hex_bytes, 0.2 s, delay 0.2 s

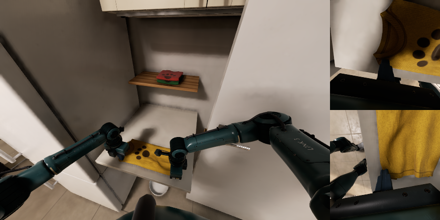R 48 567 256, -1 100 0, 10 0 99, 0. L -236 567 339, 1 100 0, 96 -1 -29, 0. Base. Head -8 36. Camera 1445, 0 59 81, 100 0 0

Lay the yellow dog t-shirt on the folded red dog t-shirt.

7F8810799800800800FFF80280679D800800800FFF800800800800800
